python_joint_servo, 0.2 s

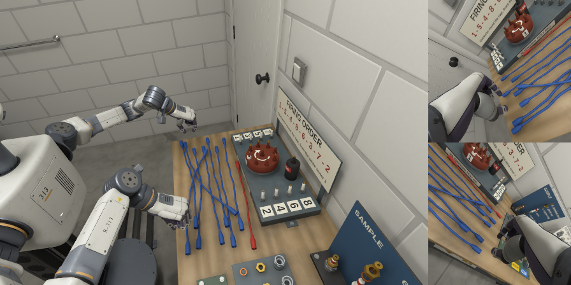R joints 110 40 -98 123 67 -88 75, 503 -131 960, 2 -20 -98, 100 7 0, 13, tips 15 27 125, 15 67 126, 6 43 74, -10 40 66, -22 39 60. L joints 61 55 -38 117 51 -104 40, 537 313 963, -3 16 -99, -100 -7 2, 13, tips 15 -27 125, 15 -67 126, 6 -44 75, -10 -40 66, -21 -39 60. Torso joints 581. Base. Camera 630 -478 1580, 1 74 -67, 99 -10 -10
right.servo_j([1.912, 0.693, -1.706, 2.140, 1.164, -1.540, 1.316])
right.gripper.move(0.013)
right.move_thumb(0.015, 0.027, 0.125)
right.move_index(0.015, 0.067, 0.126)
right.move_middle(0.006, 0.043, 0.074)
right.move_ring(-0.010, 0.040, 0.066)
right.move_little(-0.022, 0.039, 0.060)
left.servo_j([1.061, 0.958, -0.665, 2.034, 0.887, -1.811, 0.696])
left.gripper.move(0.013)
left.move_thumb(0.015, -0.027, 0.125)
left.move_index(0.015, -0.067, 0.126)
left.move_middle(0.006, -0.044, 0.075)
left.move_ring(-0.010, -0.040, 0.066)
left.move_little(-0.021, -0.039, 0.060)
torso.move(0.581)
base.move(0.000, 0.000, 0.000)

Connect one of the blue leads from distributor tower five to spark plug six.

right.move_little(-0.021, 0.039, 0.060)
left.servo_j([1.114, 0.947, -0.733, 2.028, 0.862, -1.810, 0.710])
left.move_index(0.015, -0.066, 0.126)
left.move_middle(0.006, -0.043, 0.075)
